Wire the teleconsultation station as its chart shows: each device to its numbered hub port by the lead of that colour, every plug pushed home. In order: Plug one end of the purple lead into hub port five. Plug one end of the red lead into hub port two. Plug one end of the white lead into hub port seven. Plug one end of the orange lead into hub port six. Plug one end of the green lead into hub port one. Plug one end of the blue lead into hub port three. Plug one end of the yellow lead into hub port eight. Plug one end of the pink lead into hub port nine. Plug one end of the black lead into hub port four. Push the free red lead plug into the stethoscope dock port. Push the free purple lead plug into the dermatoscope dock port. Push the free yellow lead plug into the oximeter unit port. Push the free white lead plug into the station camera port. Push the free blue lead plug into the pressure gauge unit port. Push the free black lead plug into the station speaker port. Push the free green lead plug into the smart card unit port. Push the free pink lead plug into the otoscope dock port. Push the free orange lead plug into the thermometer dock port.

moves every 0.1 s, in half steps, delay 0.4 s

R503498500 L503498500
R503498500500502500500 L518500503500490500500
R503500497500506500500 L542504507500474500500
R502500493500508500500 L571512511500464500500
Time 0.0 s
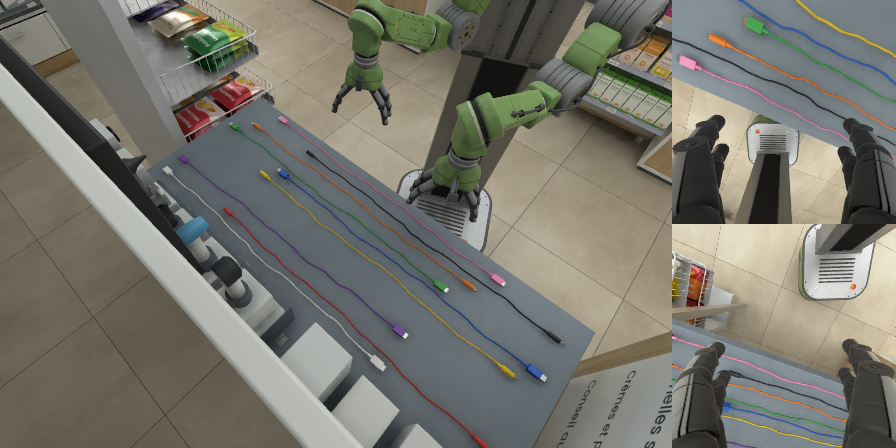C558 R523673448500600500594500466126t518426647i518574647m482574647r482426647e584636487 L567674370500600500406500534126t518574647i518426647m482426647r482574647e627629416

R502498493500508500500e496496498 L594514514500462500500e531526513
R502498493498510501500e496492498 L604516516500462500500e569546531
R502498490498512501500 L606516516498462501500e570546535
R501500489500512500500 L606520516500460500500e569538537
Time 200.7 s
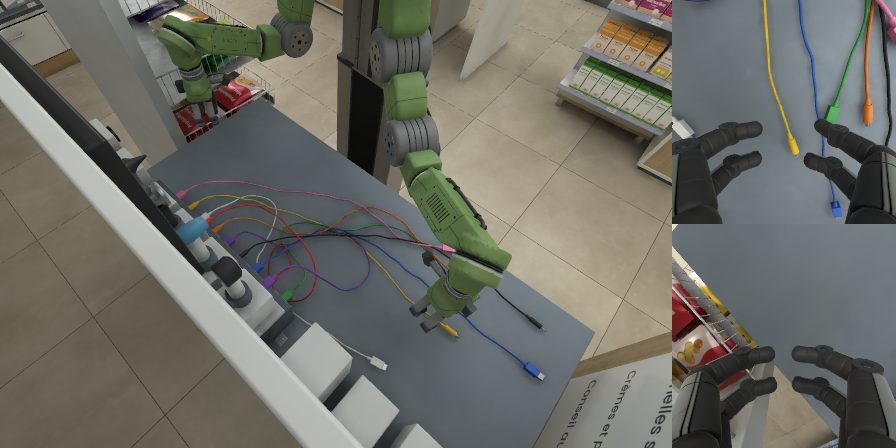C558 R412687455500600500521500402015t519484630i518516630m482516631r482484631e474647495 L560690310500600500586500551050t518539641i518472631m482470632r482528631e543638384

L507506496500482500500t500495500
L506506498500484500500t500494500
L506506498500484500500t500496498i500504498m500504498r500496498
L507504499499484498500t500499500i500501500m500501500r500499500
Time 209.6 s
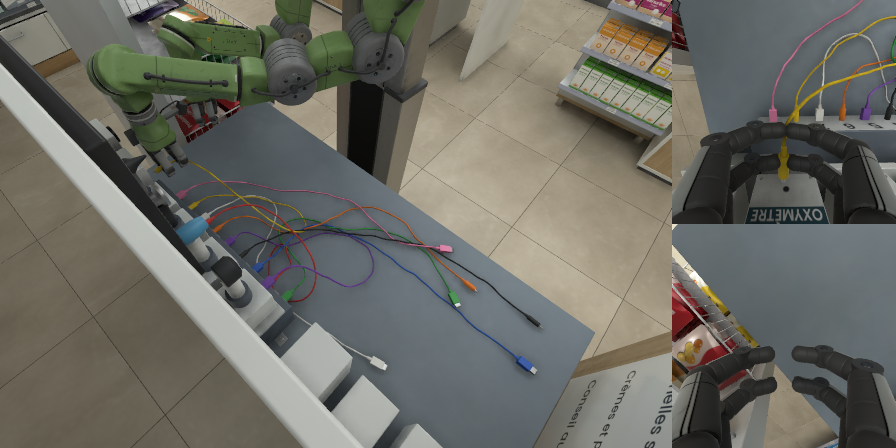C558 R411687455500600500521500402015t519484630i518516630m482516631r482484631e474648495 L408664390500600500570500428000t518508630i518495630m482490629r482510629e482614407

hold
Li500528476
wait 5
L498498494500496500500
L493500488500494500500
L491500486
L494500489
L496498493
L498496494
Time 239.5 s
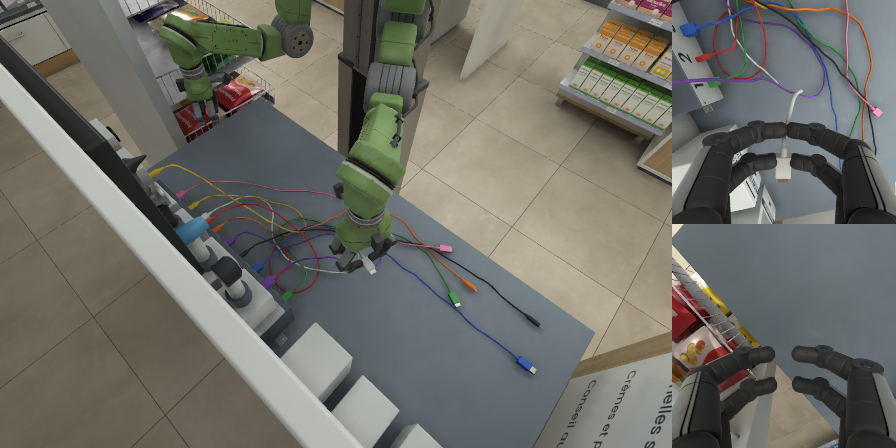C558 R412687456500600500520500402015t519484630i518516630m482516631r482484631e474647496 L513658328501600500589499546000t518508631i518496630m482486630r482514630e531619400

L403498559500530503500
L408498565500530503500
L413498571501528502500
L417498576501528502500
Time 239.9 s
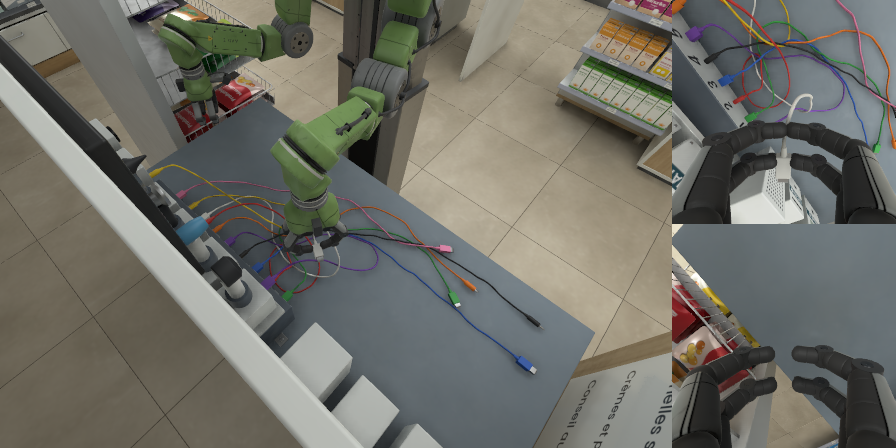C558 R412687456500600500520500402015t519484630i518516630m482516631r482484631e474648496 L491657336501600500597499526000t518508631i518496630m482486630r482514630e526618400

Re500502500 L421498580501528502500e483496517
L428496585501530502500e485496520
L433496591501530502500e485500520
L438496595501528502500e485502520
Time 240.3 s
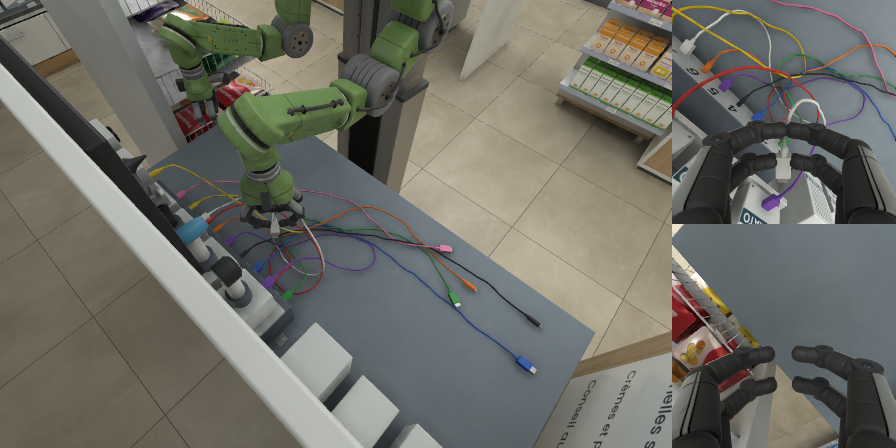C558 R412687457500600500520500402015t519484630i518516630m482516631r482484631e474648496 L471656350500600500600500505000t518508631i518496630m482486630r482514630e521618403

L443496598501528502500e485502520
L449496599501528502500e487500521
L450496600501530502500e484500521
L453498601501530502500e480500519
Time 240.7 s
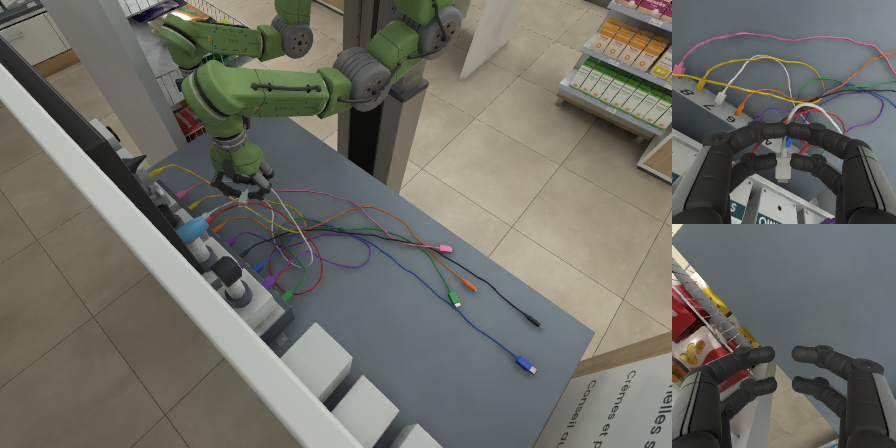C558 R412687456500600500520500402015t519484630i518516630m482516631r482484631e474648496 L455656368500600499599499483000t518508631i518496630m482486630r482514630e517618407

L455498599501528502500e475500520
L462496583501522502500e476498517
L471498563501518502500e480494514
L485498535e489496506
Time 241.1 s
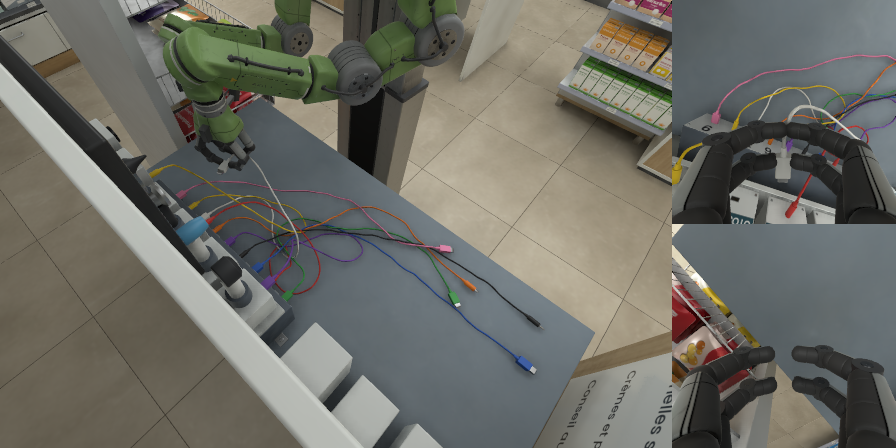C558 R412687457500600500520500402015t519484630i518516630m482516631r482484631e474648496 L444655389500600499593500463000t518508631i518496630m482486630r482514630e514617412

Le497498503
hold
hold
hold
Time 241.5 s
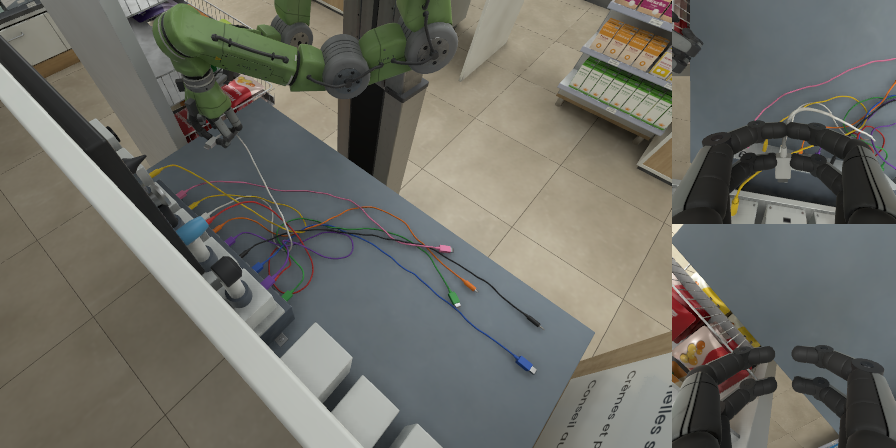C558 R412687457500600500520500402015t519484630i518516630m482516631r482484631e474648496 L436655405500600499586499449000t518508631i518496630m482486630r482514630e509617415

hold
L503500500
L504500499
hold
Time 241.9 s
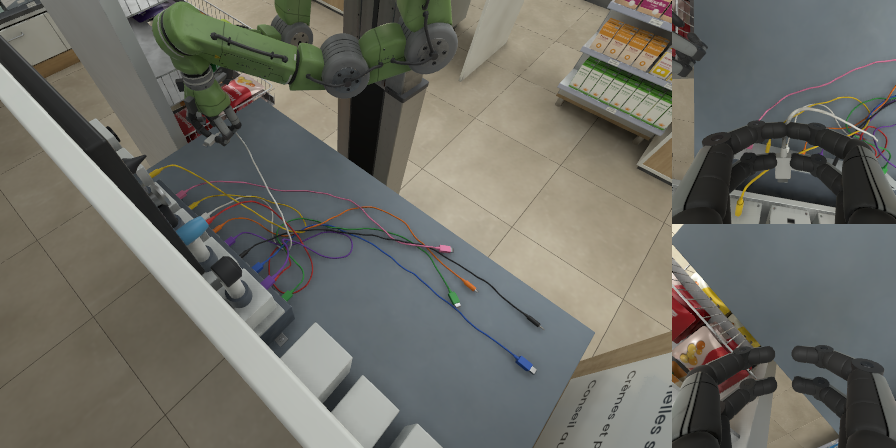C558 R412687457500600500520500402015t519484630i518516630m482516631r482484631e474648496 L436655405500600500586500449000t518508631i518496630m482486630r482514630e509616416

hold
hold
L469500507500504500500e470488498
L436502514500508500500e442484499
L412502518500508500500e419484499
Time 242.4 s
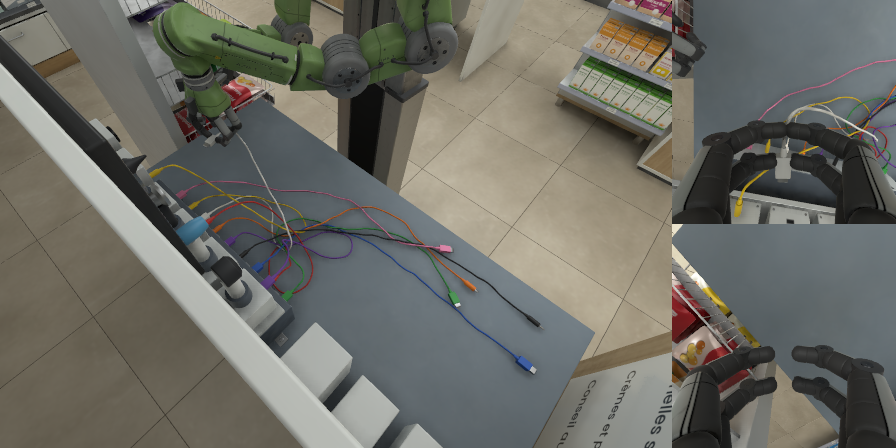C558 R412687457500600500520500402015t519484630i518516630m482516631r482484631e474648496 L436655405499600500586500449000t518508631i518496630m482486630r482514630e509617416

L403502520501508502500e413484501
L400500523500510503500
L401500521500510503500
L406500521501510504500
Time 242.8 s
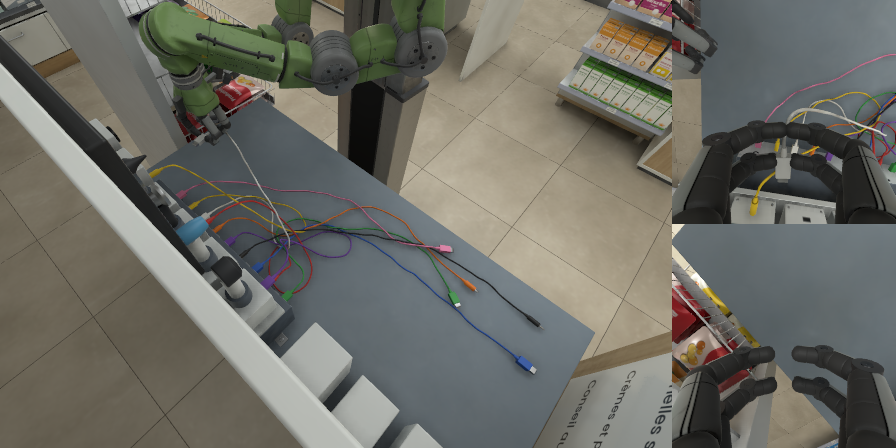C558 R412687457500600500520500402015t519484630i518516630m482516631r482484631e474648496 L427656407500600500584500446000t518508631i518496630m482486630r482514630e503615415

L413502517501508504500
L434512502501508504500
L455522486501506504500
L470530476501504504500
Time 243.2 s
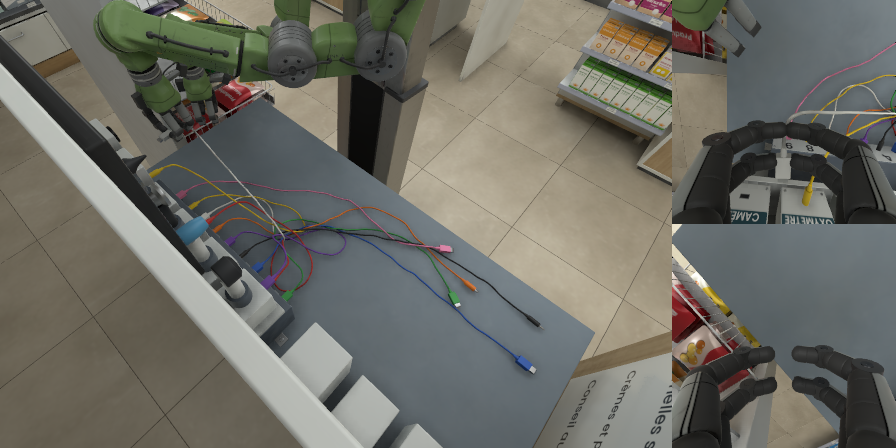C558 R411687457500600500520500402015t519484630i518516630m482516631r482484631e474648496 L406657411501600500580499440000t518508631i518496631m482486630r482514630e483610416

L477528475501504504500
L487518485
hold
hold
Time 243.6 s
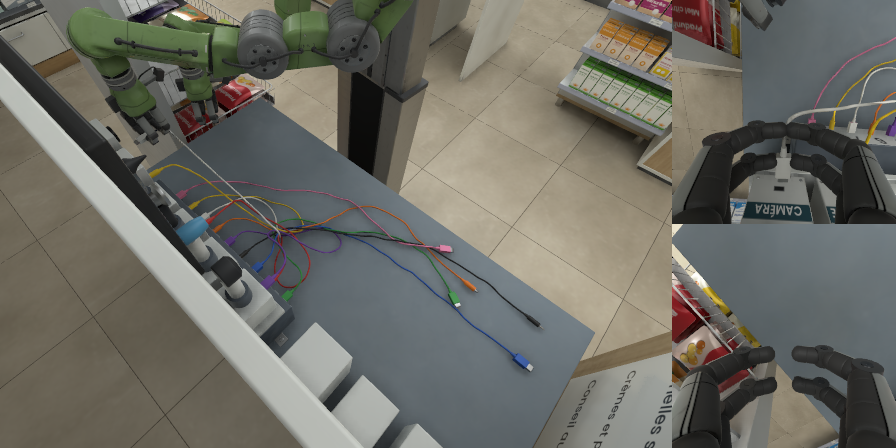C558 R412687457500600500520500402015t519484630i518516630m482516631r482484631e474648496 L393660410501600501577500436000t518508631i518496631m482486630r482514630e470605415

hold
L504498499498500501500
hold
hold
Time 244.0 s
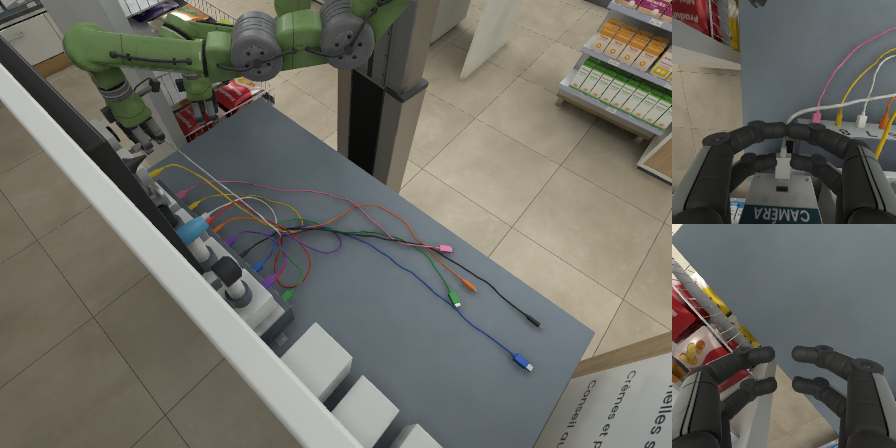C558 R412687457500600500520500402015t519484630i518516630m482516631r482484631e474648496 L390664408500600501576501435000t518508631i518496631m482486630r482514630e467604414

hold
hold
hold
hold
L498498494499504498500
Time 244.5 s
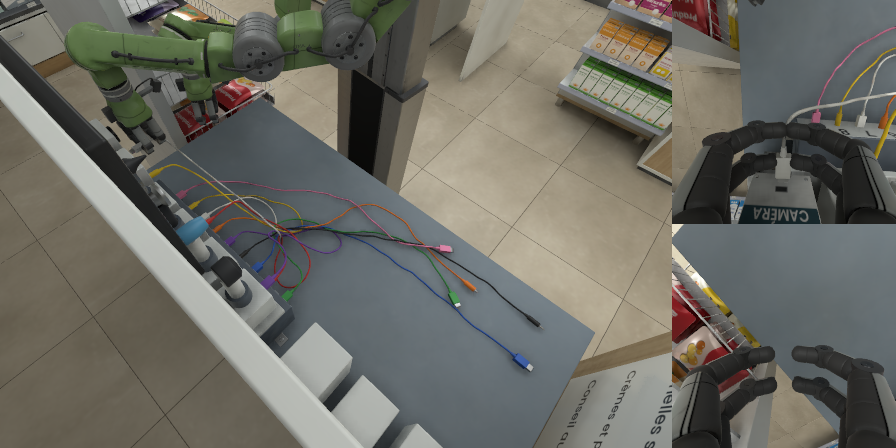C558 R412687457500600500520500402015t519484630i518516630m482516631r482484631e474648496 L390664407499600500576501435000t518508631i518496631m482486630r482514630e468605414

L493498488497506497500
L494498489
L499500496500502500500
L502498496
L499498493
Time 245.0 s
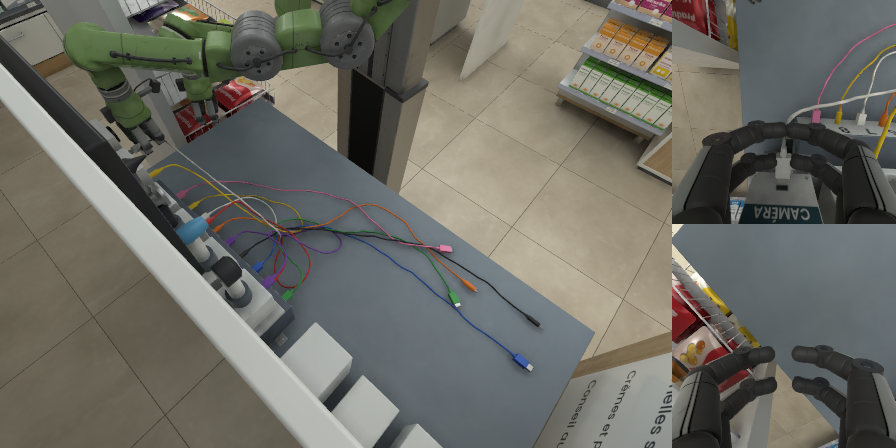C558 R412687457500600500520500402015t519484630i518516630m482516631r482484631e474648496 L389664407500600500575500433000t518508631i518496631m482486630r482514630e467604414

L496496493
L496496493
hold
hold
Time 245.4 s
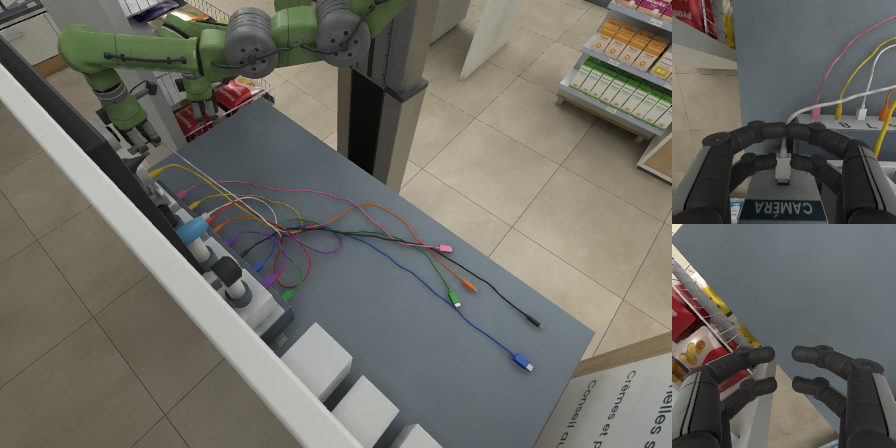C558 R412687457500600500520500402015t519484630i518516630m482516631r482484631e474648496 L388664405501600499574499432000t518508631i518496631m482486630r482514630e465602413

L496496493
L494496489
L490494488
L489494486
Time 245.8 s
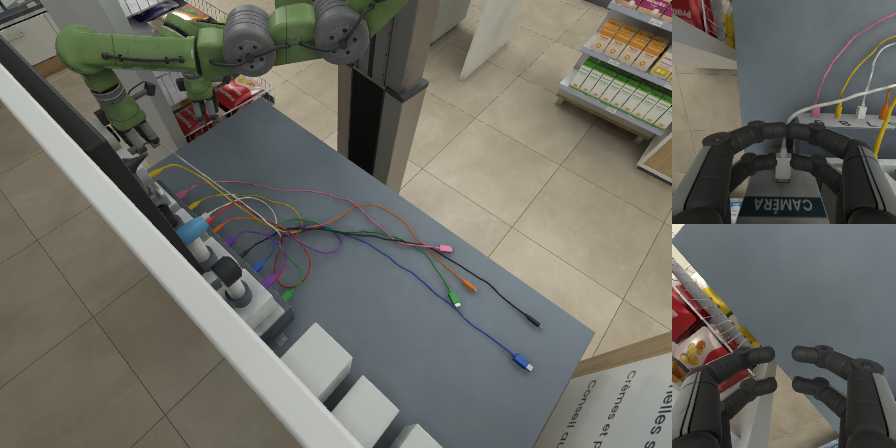C558 R412687457500600500520500402015t519484630i518516630m482516631r482484631e474648496 L388664405501600500574499432000t518508631i518496631m482486630r482514630e464601412

L489494483
L489494483
hold
hold
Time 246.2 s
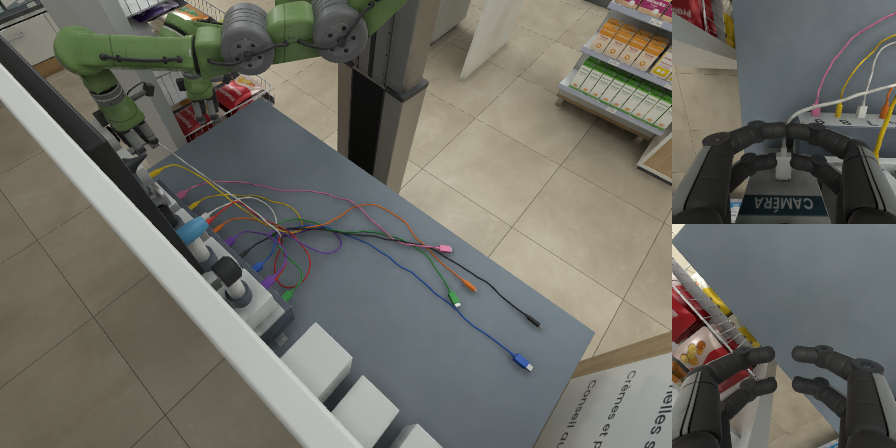C558 R412687457500600500520500402015t519484630i518516630m482516631r482484631e474648496 L387664404501600500574499432000t518508631i518496631m482486630r482514630e463600412

hold
hold
L499494496
L505496503
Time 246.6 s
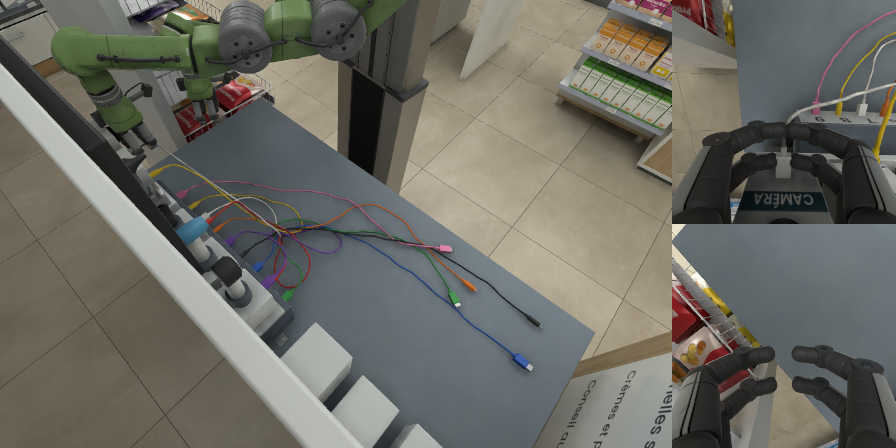C558 R412687457500600500520500402015t519484630i518516630m482516631r482484631e474648496 L386664403501600500574499432000t518508631i518496631m482486630r482514630e462599411

L507498505m500529478
hold
hold
hold
L504498502i500528475
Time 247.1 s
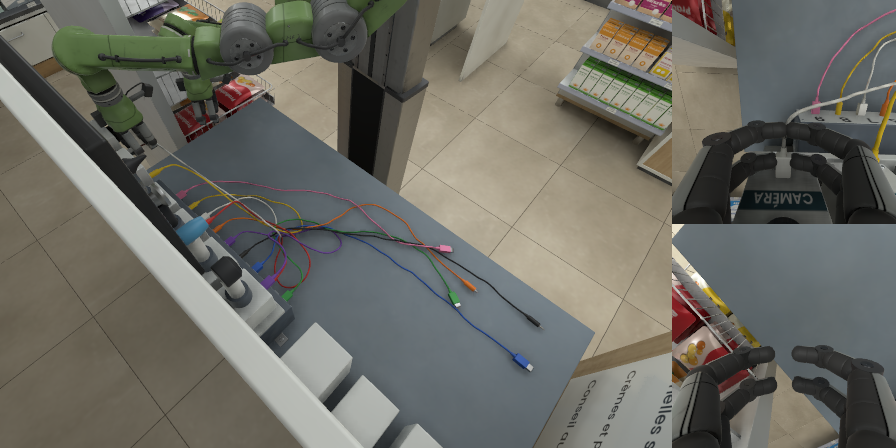C558 R412687457500600500520500402015t519484630i518516630m482516631r482484631e474648496 L386664403500600499574499432000t518508631i518496631m482486630r482514630e463600412

L503498500t500487489i500520483m500522485r500478485
Lt500500497i500502495m500508495r500492495
Lt500509500i500488500m500497500r500503500
Lt500510500i500485500m500495500r500505500
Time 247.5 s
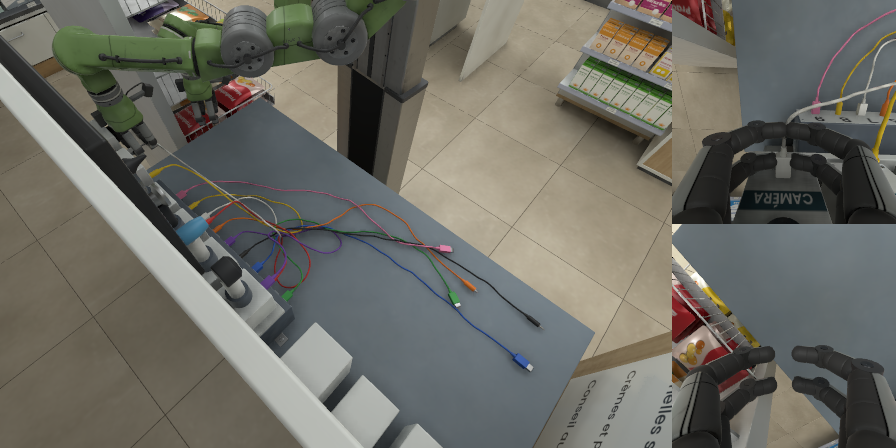C558 R412687457500600500520500402015t519484630i518516630m482516631r482484631e474648496 L387664403500600499574499432000t518508631i518496631m482486630r482514630e464601412

Lt500510501i500485501m500495500r500505500
Lt500504500i500493500r500504500
Li500499500m500499500r500501500
Lt500499500
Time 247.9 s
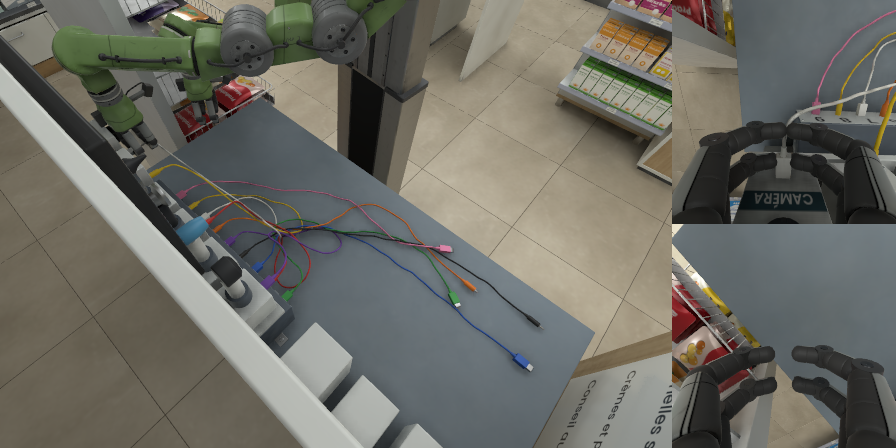C558 R412687457500600500520500402015t519484630i518516630m482516631r482484631e474648496 L387664404501600499574499432001t518511629i518493629m482486630r482515630e463600412

L506492501r500499500
L507482502
L509468505
L512456508
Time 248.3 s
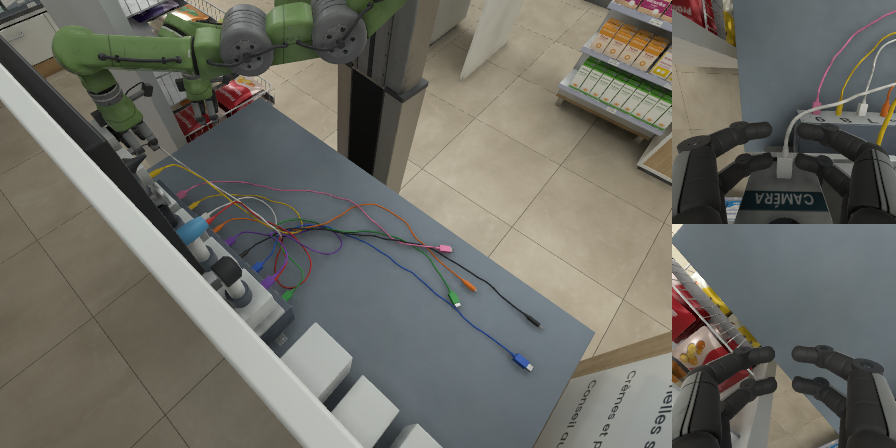C558 R412687457500600500520500402015t519484630i518516630m482516631r482484631e474648496 L386664404501600499574499432023t518519630i518481630m482481630r482520630e463600412

L532462505500496500500t500503500i500497500m500497500r500503500
L569480495499486498500
L596496478500480497500
L604500459502476499500
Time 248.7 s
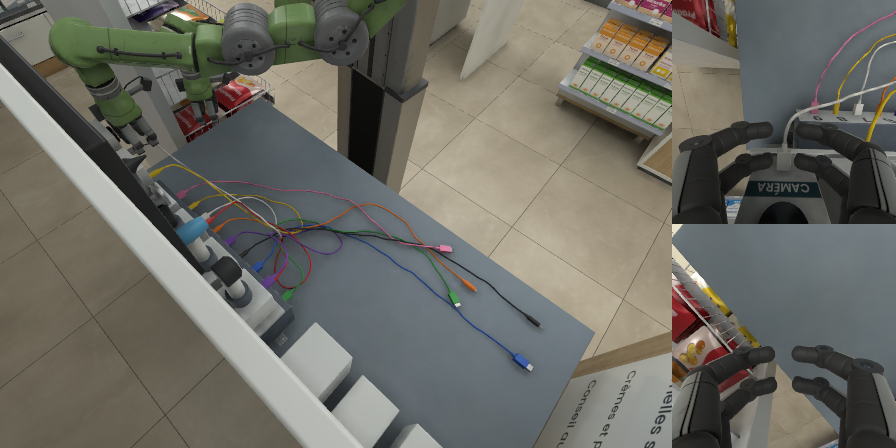C558 R412687457500600500520500402015t519484630i518516630m482516631r482484631e474648496 L387659404500600499574500432021t518519630i518481630m482481630r482519630e464600412

L599502444502476499500
L594504435500476497500
L591504431499474496500
L589504429499474496500
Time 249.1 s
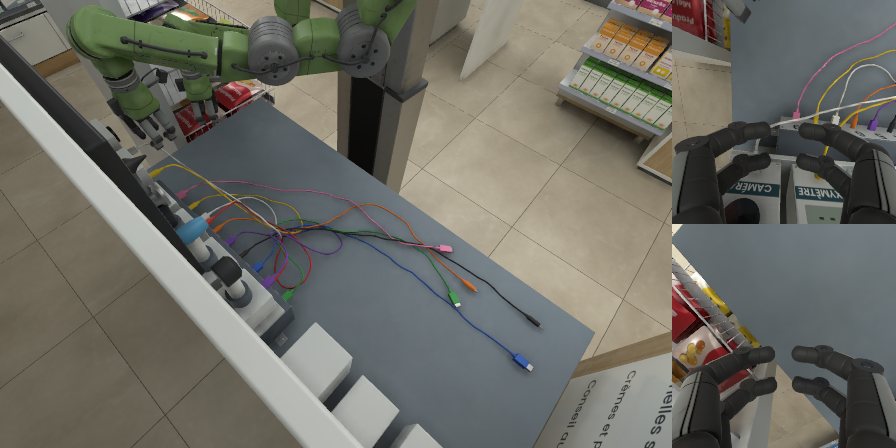C558 R412687457500600500520500402015t519484630i518516630m482516631r482484631e474648496 L401655402500600499580500440027t518521630i518479630m482478630r482522630e475606412

L588502431500476497500e563506485
L589502429500476497500e561504486
Re500500500 L591502428500476497500e557502487
L591504428500474497500
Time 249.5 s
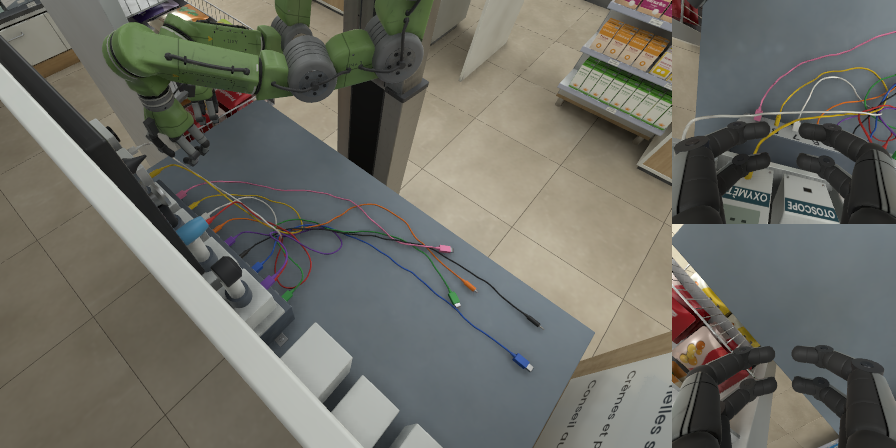C558 R412687457500600500520500402015t519484630i518516630m482516631r482484631e474648496 L421656389499600500590500456027t518522630i518478630m482478630r482522630e491613409

L589502429499474498500
L588502431499476498500
L588502431500476497500
L589504429500476497500
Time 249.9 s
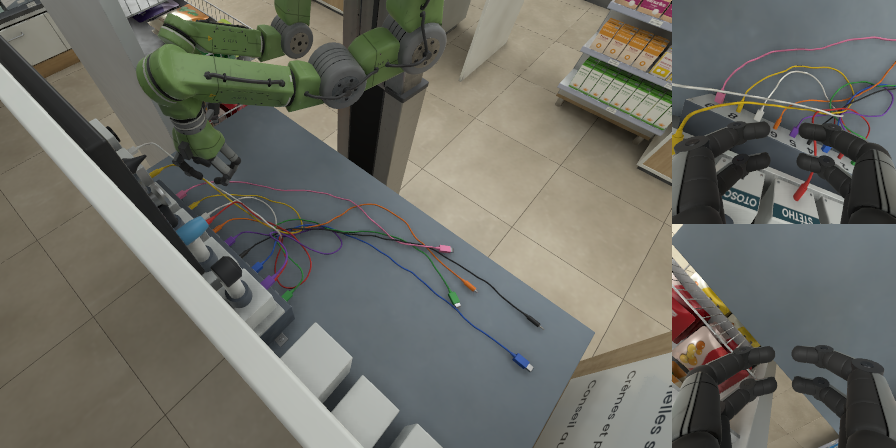C558 R412687457500600500520500402015t519484630i518516630m482516631r482484631e474648496 L439656374499600500596501472027t518522630i518478630m482478630r482522630e505615406

L588502428499476498500
L589502429499474498500
L589502429499474498500
Re500502500 L591502431500476497500e521492488
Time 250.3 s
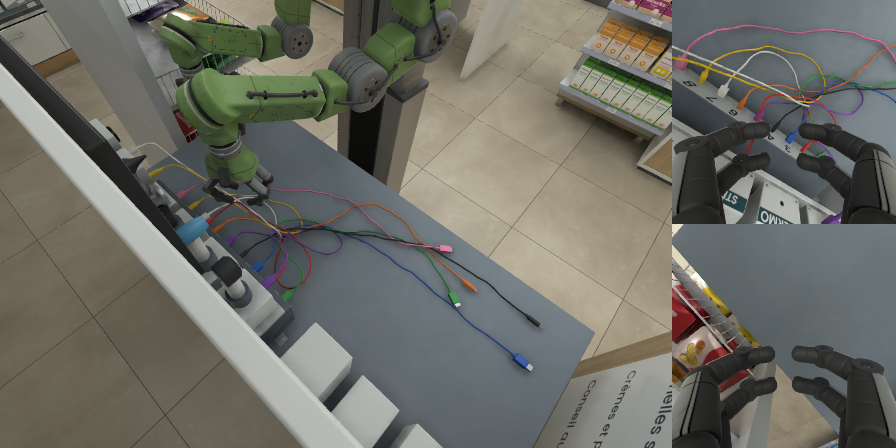C558 R412687457500600500520500402015t519484630i518516630m482516631r482484631e474648496 L457656360499600501599501490027t518522630i518478630m482478630r482522630e515616405

L593502437500476497500e521492488
L595500443499476498500e522496489
L599500447497476497500
L603500455499476498500
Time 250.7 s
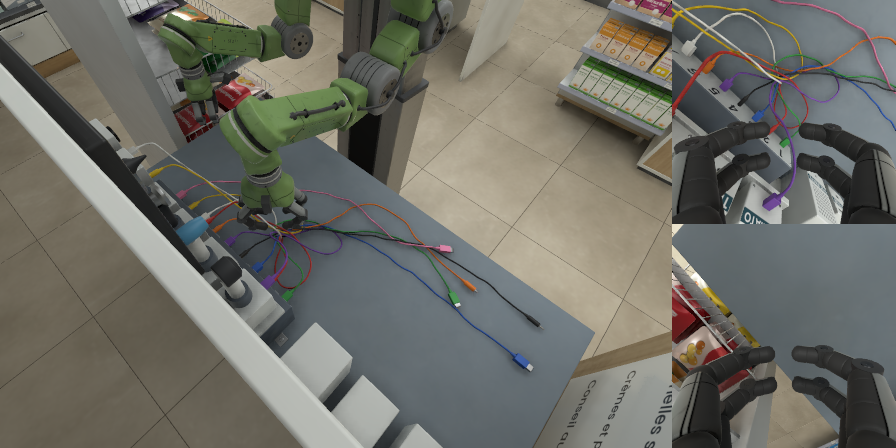C558 R412687457500600500520500402015t519484630i518516630m482516631r482484631e474648496 L476657345499600501600501508027t518522630i518478630m482478630r482522630e521617403

L605504463499476498500e522512492
L606508472499476498500
L608514484499474498500
L607524495499474498500
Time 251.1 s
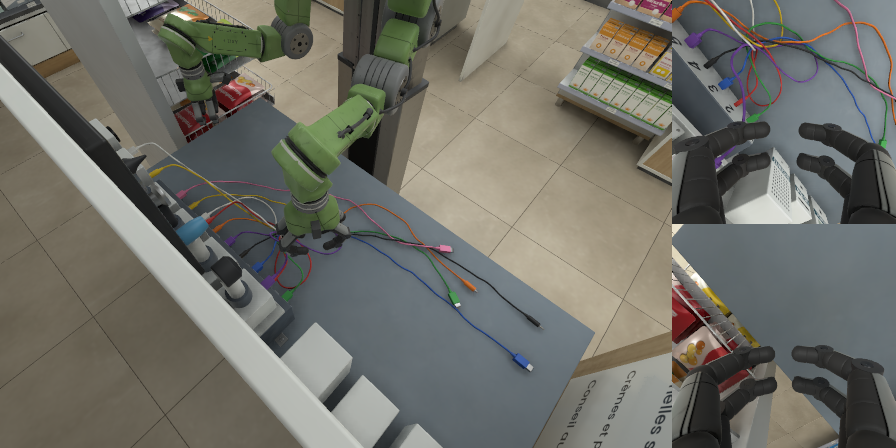C558 R412687456500600500520500402015t519484630i518516630m482516631r482484631e474648496 L496657333500600501597500525027t518522630i518478630m482478630r482522630e526616400

L605532502500476497500e522514518
L605536505500476497500e520512515
L603540506499476498500
L603540506499476498500
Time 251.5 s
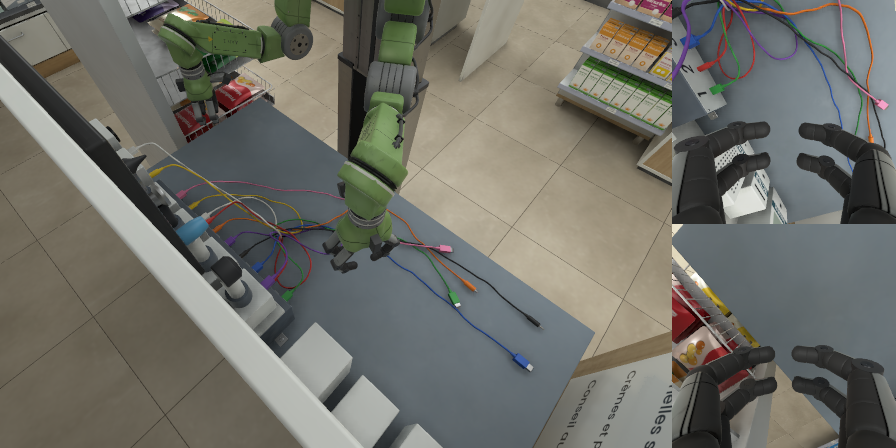C558 R412687456500600500520500402015t519484630i518516630m482516631r482484631e474649496 L519659328499600500591501542027t518522630i518478630m482478630r482522630e531618400

L603538506499476498500
L603538506500476497500
L603540506500476497500
L603540506499476498500
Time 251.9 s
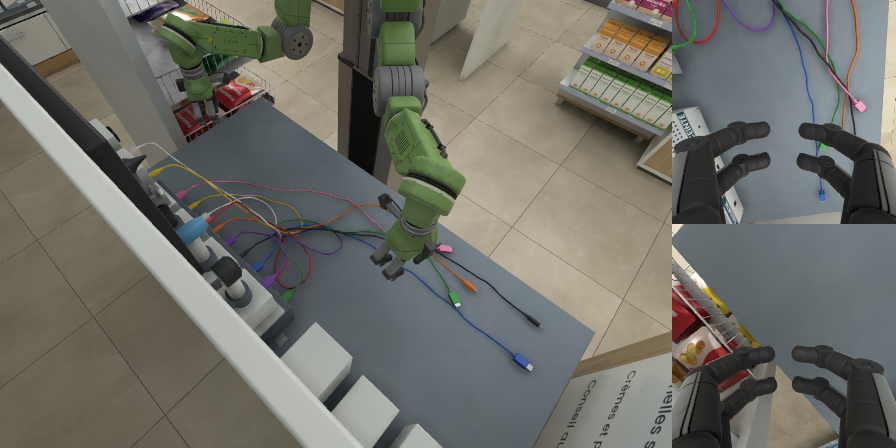C558 R412687456500600500520500402015t519484630i518516630m482516631r482484631e474649496 L540667329499600500582501557027t518522630i518478630m482478630r482522630e536622403

L603538506499476498500
L603538506499476498500
L593534506499478498500
L576528505499482498500
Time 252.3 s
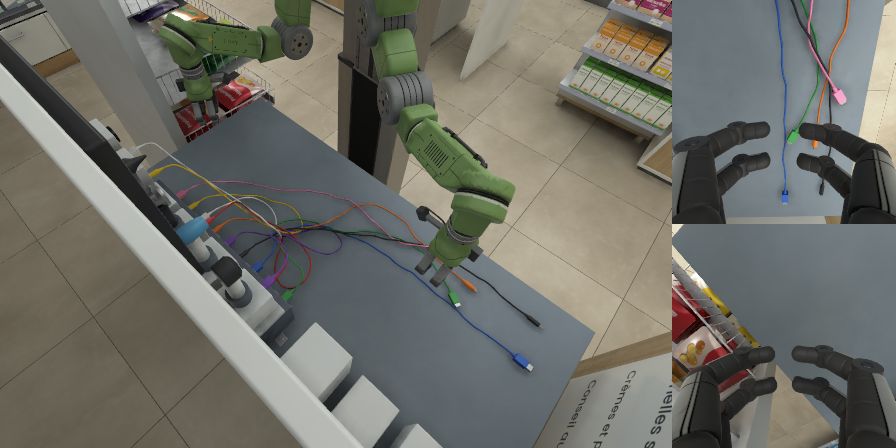C558 R412687456500600500520500402015t519484630i518516630m482516631r482484631e474649496 L562676329499600500571500571027t518522630i518478630m482478630r482522630e540626402

L549516503500488497500
L523506502
hold
hold
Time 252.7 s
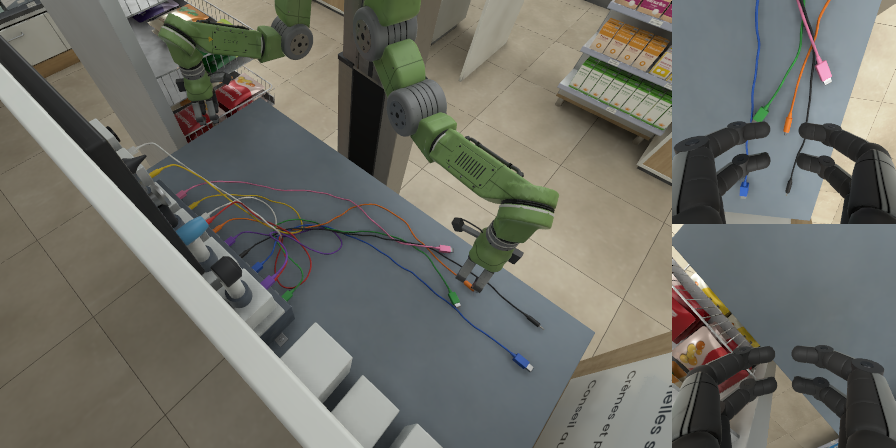C558 R412687456500600500520500402015t519484630i518516630m482516631r482484631e474649496 L583684331499600500558501582027t518522630i518478630m482478630r482522630e546628399

hold
hold
hold
L497498503
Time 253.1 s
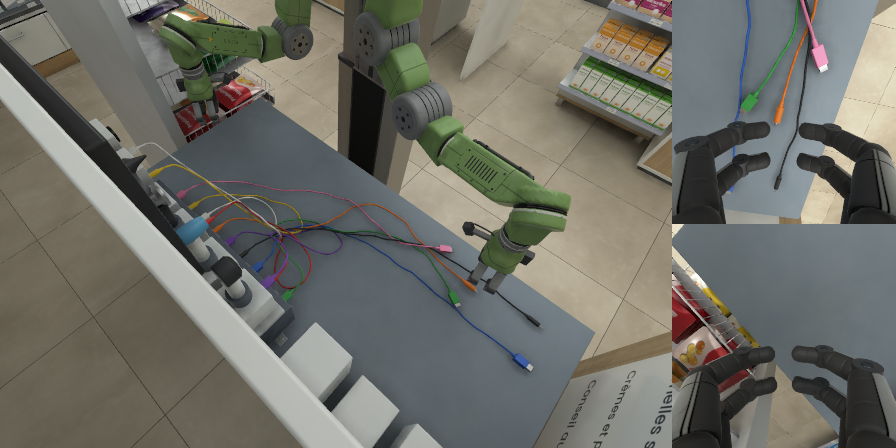C558 R412687456500600500520500402015t519484630i518516630m482516631r482484631e474649496 L587685331500600500555500584027t518522630i518478630m482478630r482522630e549629397

hold
hold
hold
Re501494502 B499503498
B497511493
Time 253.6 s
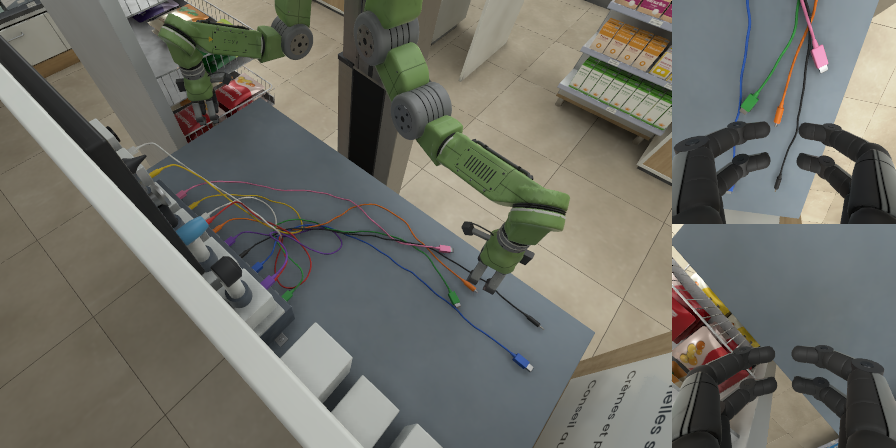C558 R412687456500600500520500402015t519484630i518516630m482516631r482484631e474649496 L587685331500600500555500584027t518522630i518478630m482478630r482522630e548629397

B494524486
B491536480
B488545474
B486551471
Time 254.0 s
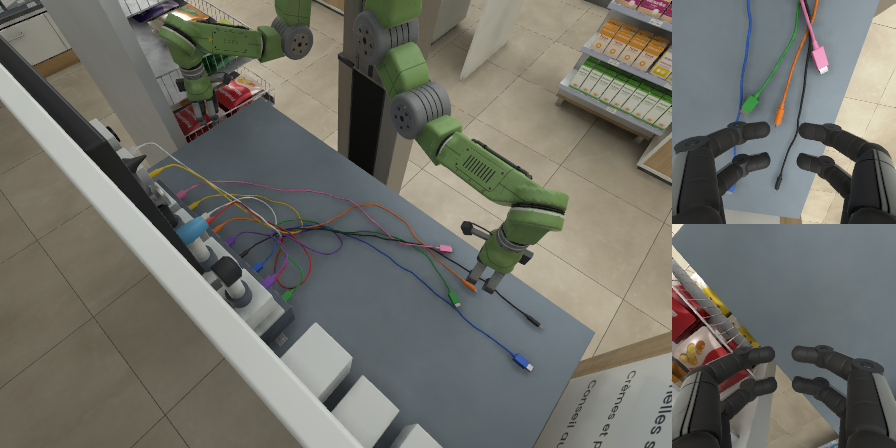C558 R412687457500600500520500402015t519484630i518516630m482516631r482484631e474648496 L587685331500600500555500584027t518522630i518478630m482478630r482522630e548629397

B486554469
B487552470
B488547472
B490539477
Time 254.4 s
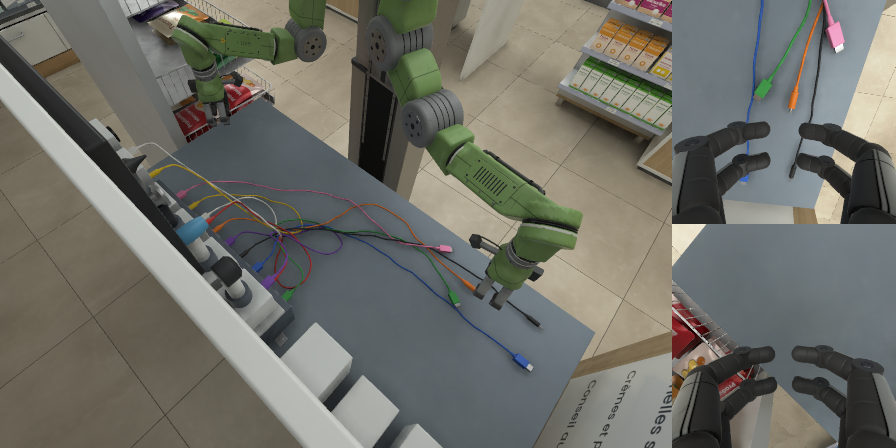C558 R422687455500600500514500401015t519484630i518516630m482516631r482484631e487648490 L590685320501600500560500580027t518522630i518478630m482478630r482522630e556629387

B493529483
B496517490
hold
hold
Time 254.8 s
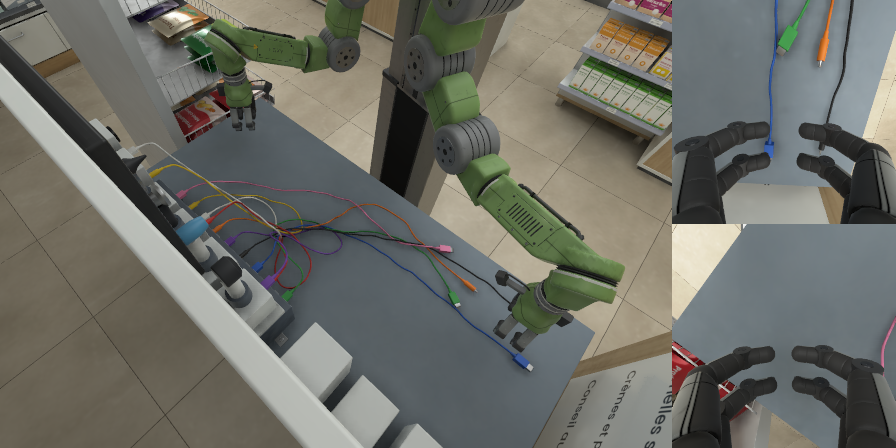C558 R442687449499600500505500400015t519484630i518516630m482516631r482484631e508648480 L597686300500600500566500575027t518522630i518478630m482478630r482522630e567629372

hold
hold
hold
hold
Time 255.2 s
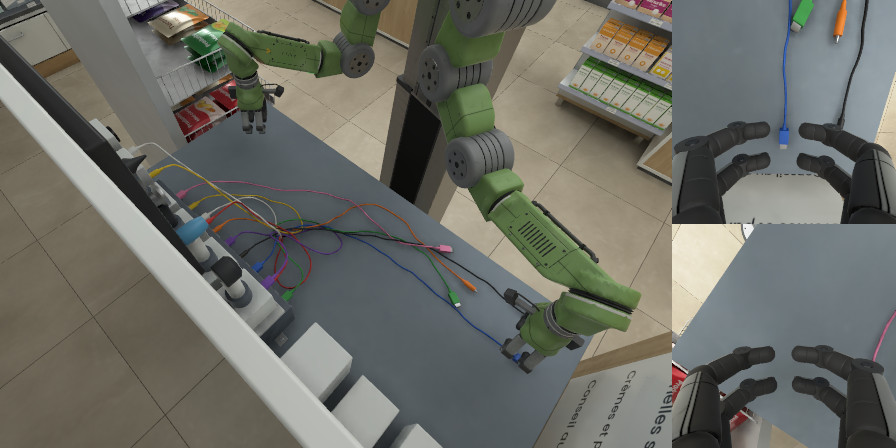C558 R448687447499600500502500400015t519484630i518516630m482516631r482484631e515648475 L597685292500600500569500572027t518522630i518478630m482478630r482522630e571629366

hold
hold
hold
hold
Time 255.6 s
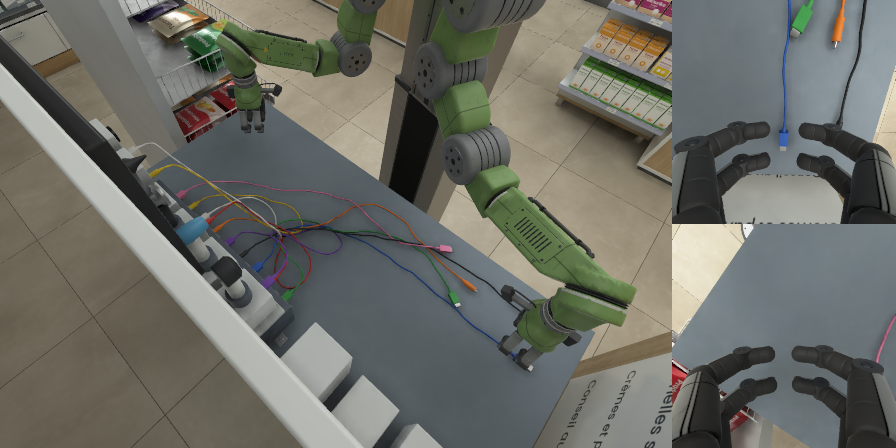C558 R447687448500600500502500400015t519484630i518516630m482516631r482484631e515648476 L596685294500600500569500573027t518522630i518478630m482478630r482522630e571629365

L504518502
L509540498
L509546498
L507536499
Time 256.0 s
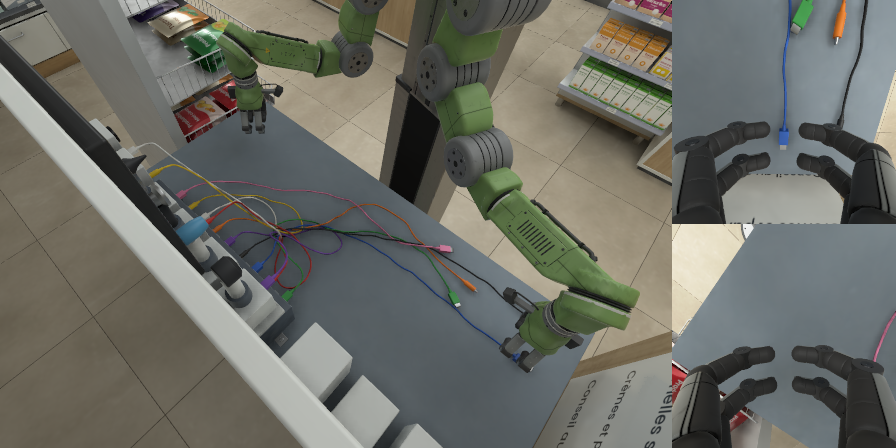C558 R447687447500600500502500400015t519484630i518516630m482516631r482484631e515648475 L597685293500600500569500573027t518522630i518478630m482478630r482522630e571629365

L504520502
hold
hold
hold
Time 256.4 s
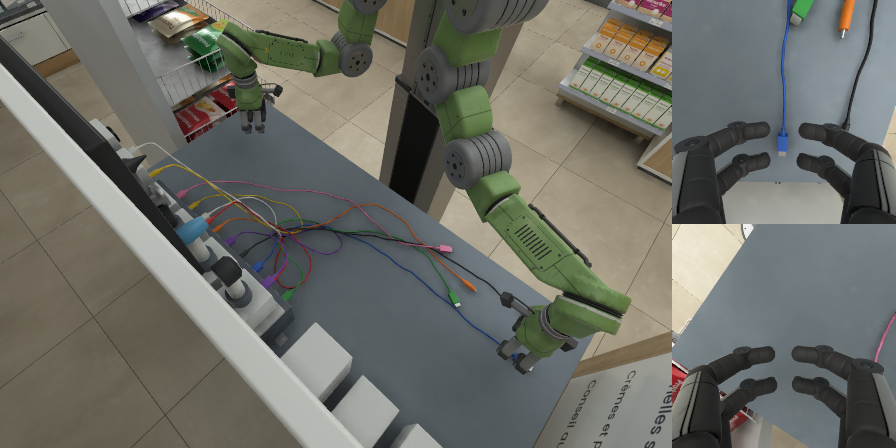C558 R447687448500600500502500400015t519484630i518516630m482516631r482484631e515648475 L598692293500600501569500573027t518522630i518478630m482478630r482522630e571631364

hold
hold
hold
hold
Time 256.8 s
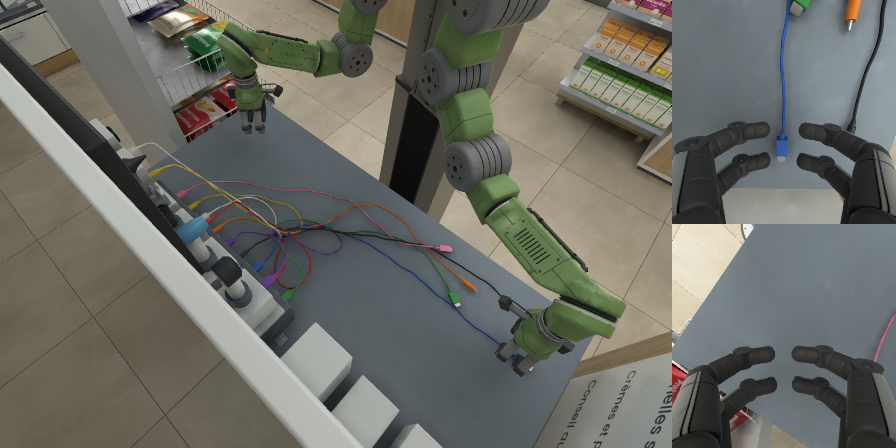C558 R447687448500600500502500400015t519484630i518516630m482516631r482484631e515648475 L598694293500600500569500573027t518522630i518478630m482478630r482522630e571631365

L501498502
hold
hold
L501500502
hold
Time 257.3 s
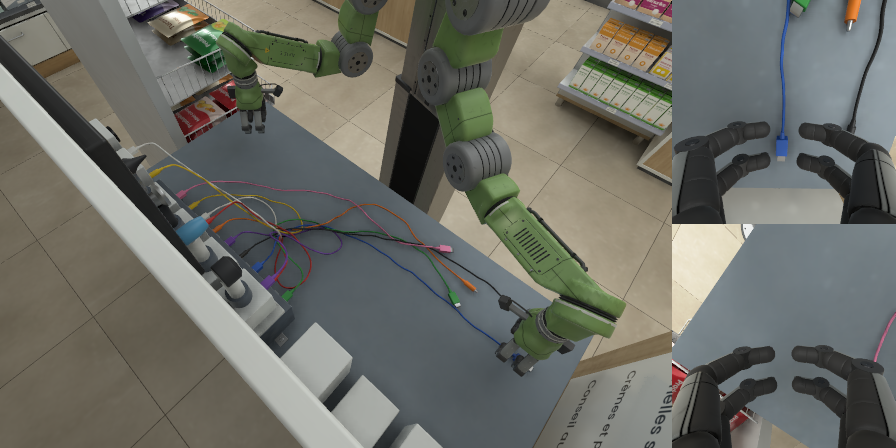C558 R447687448500600500502500400015t519484630i518516630m482516631r482484631e515648475 L599694292500600500569500573027t518522630i518478630m482478630r482522630e571631365

L501502502
L502512499
L503528495498502501500
L503540495
L502544499t500496500i500502500m500503500r500497500
L501538502t500493500i500505500m500505500r500495500
